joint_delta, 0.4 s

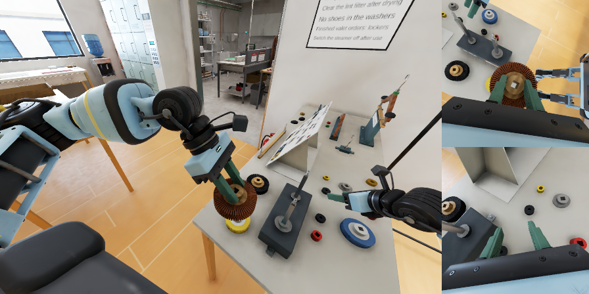R joints 105 50 -91 94 -114 40 23, 651 -220 875, 58 35 -74, 51 -86 0, 51. L joints 125 51 -82 125 -68 65 -17, 398 89 1050, -1 -57 -82, -100 1 0, 35. Torso joints 403. Base. Camera 195 35 1322, 73 32 -60, 40 -92 0

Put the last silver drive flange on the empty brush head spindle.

R477415524291471463539500 L499500500500500500499489
